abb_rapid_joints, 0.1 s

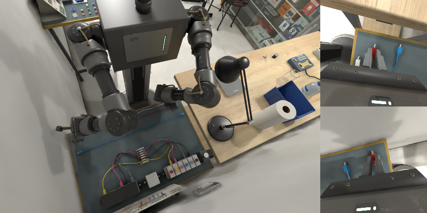R joints 83 -13 133 122 25 -31 89, 327 -489 19, 2 -42 -91, -100 -4 0, 11. L joints 85 -11 -133 118 -73 -7 131, 299 150 19, -2 42 -91, 100 5 0, 11. Torso joints 834. Base. Camera 645 -186 1020, -33 22 -92, 32 94 11
T_ROB_R: MoveAbsJ [83.3,-12.9,132.9,122.2,24.7,-31.2,89.4], vmax, fine, tool0;
T_ROB_R: g_MoveTo 10.9;
T_ROB_L: MoveAbsJ [84.9,-10.9,-133.4,117.8,-73.3,-7.5,130.9], vmax, fine, tool0;
T_ROB_L: g_MoveTo 10.9;
Set_torso [833.9];
Set_base [0.0,0.0,0.0];

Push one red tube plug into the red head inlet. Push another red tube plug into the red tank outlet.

T_ROB_R: MoveAbsJ [86.0,-12.8,132.0,124.9,26.5,-31.1,86.3], vmax, fine, tool0;
T_ROB_R: g_MoveTo 0.0;
T_ROB_L: MoveAbsJ [87.4,-10.5,-131.5,121.0,-74.0,-5.9,132.8], vmax, fine, tool0;
T_ROB_L: g_MoveTo 0.0;
